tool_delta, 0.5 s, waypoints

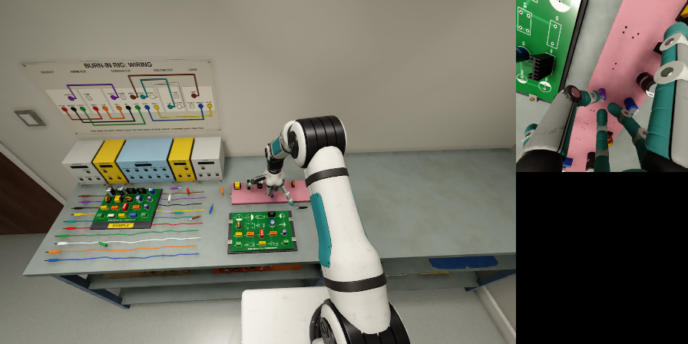R 70 855 634, 0 100 0, 46 0 89, 20, tips 0 -18 146, 112 -36 130, 10 14 146, -10 14 146, -111 -36 131. Base. Camera 921, 0 75 66, 100 0 0

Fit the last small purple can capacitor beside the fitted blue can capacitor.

R500499529500500500501t500502501i501499499m499498501r500499501l498500498 B500500500
